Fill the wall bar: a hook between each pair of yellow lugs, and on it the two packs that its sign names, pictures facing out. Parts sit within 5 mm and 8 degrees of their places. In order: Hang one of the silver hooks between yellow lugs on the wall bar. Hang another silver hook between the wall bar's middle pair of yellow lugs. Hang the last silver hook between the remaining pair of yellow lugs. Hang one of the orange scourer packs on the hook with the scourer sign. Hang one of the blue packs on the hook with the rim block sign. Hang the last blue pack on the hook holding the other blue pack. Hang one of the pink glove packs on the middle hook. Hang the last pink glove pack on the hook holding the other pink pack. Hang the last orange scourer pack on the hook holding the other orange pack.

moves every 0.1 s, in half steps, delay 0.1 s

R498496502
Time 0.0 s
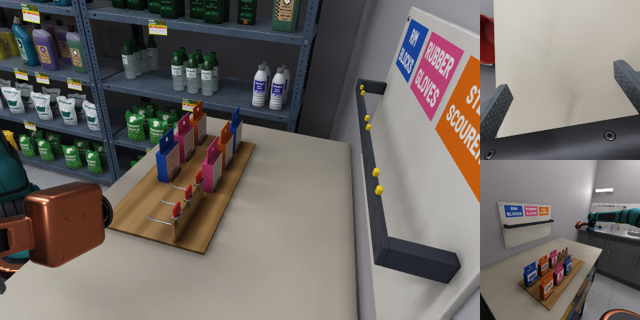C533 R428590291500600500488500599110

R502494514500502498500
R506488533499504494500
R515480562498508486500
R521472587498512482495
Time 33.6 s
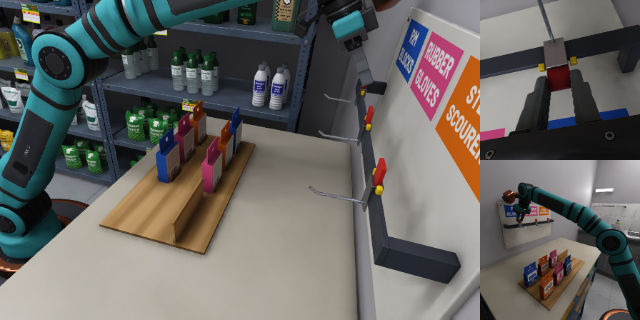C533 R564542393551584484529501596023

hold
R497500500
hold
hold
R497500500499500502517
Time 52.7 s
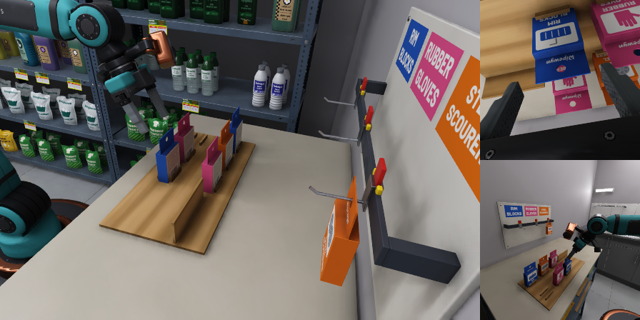C533 R452582411545588487527500596084

R522568494
R522568494
R521564495500500500496
R516550495
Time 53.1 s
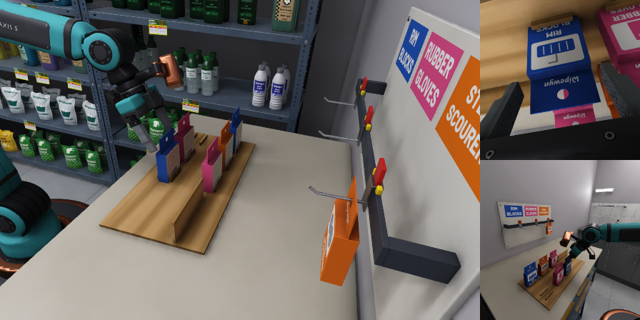C533 R457594410545588487527500596084

R511536495500500500496
R504516498500500500496
hold
R499500502500500500496
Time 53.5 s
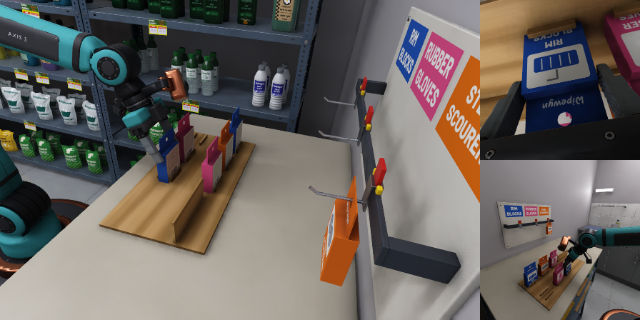C533 R459600409545589487527500596076

hold
R498498499500500500496
hold
hold
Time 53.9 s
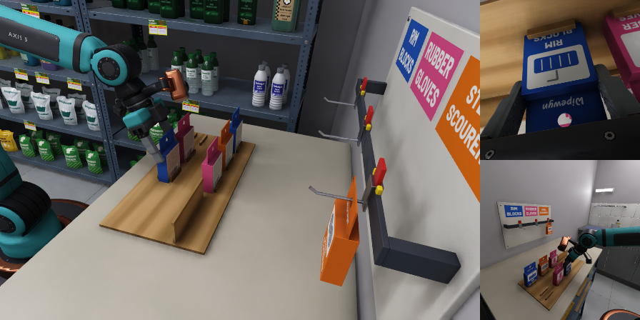C533 R459600409545589487527500596071

R497498500500500497496
hold
hold
hold
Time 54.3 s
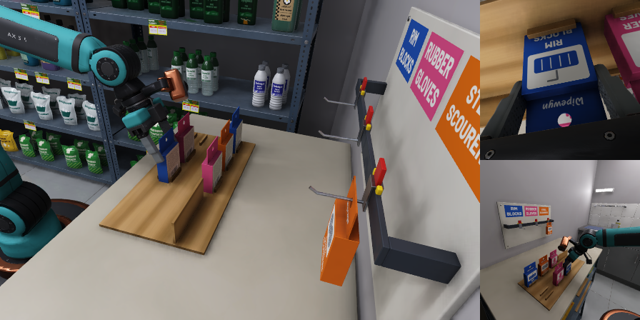C533 R459600409546588487527500596071

R500476500
R500450500
R500412500500500500506
R497388500
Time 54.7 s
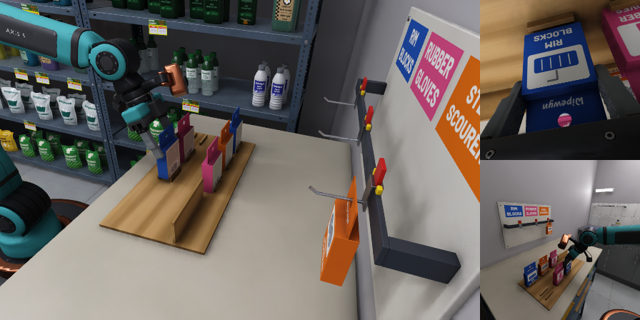C533 R459596409545588487527500596071

R500370500
R508366499
R534374498
R564392495
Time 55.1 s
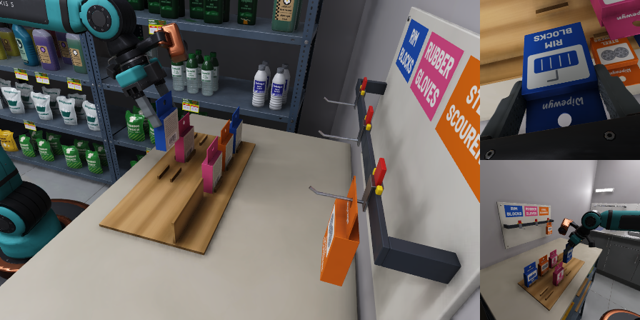C533 R460573409545588487527500596071

R598428492
R620462489500502500500
R631488487
R634500488
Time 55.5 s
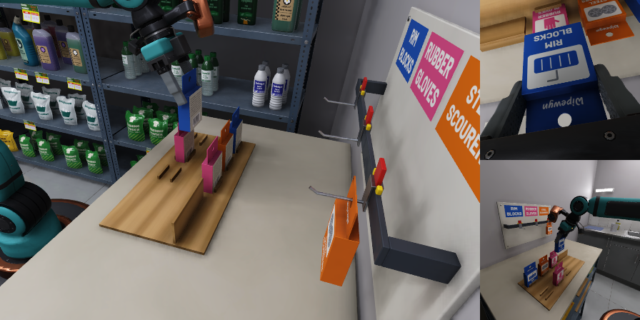C533 R477561408545589487528500596071

R633502489
R633504489
R633504489498502499500
R633504489
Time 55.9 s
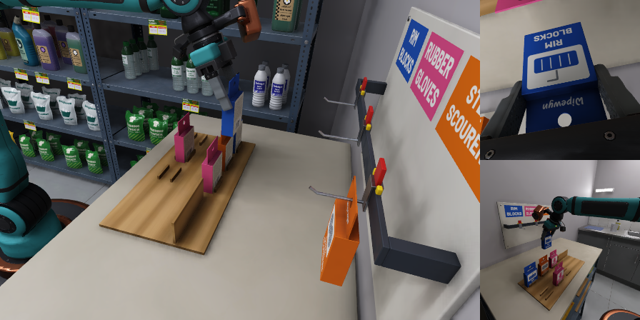C533 R502562406544589487528500596071

R633502488
R629502484
R623500480
R610500478499502497500
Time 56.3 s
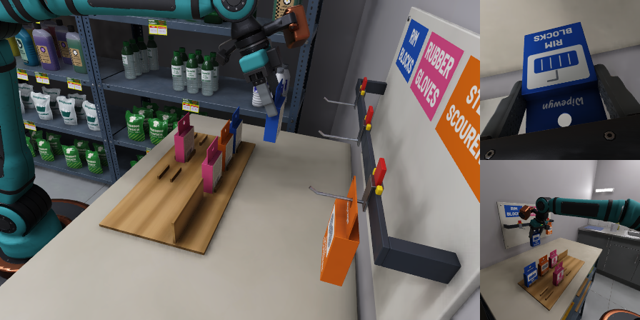C533 R526563403544589486529501596071

R586498481
R558498486
R529496493
R509496497
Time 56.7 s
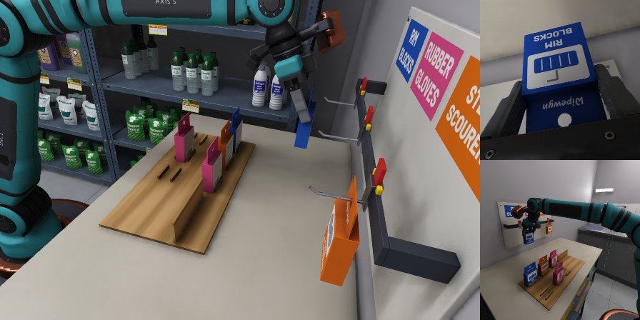C533 R541564400545588486530501595071

hold
hold
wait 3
R498496503
hold
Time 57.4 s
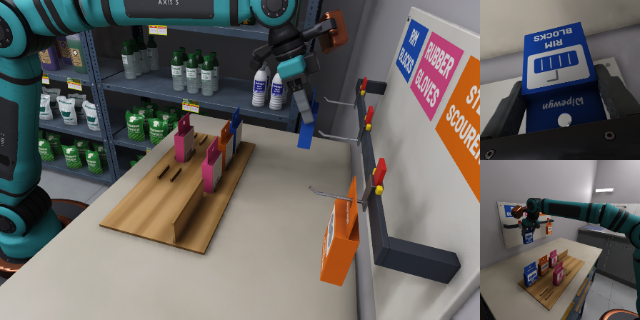C533 R542564399545588485530501595071

hold
hold
R511496498502500501500
R525498493
R537502489
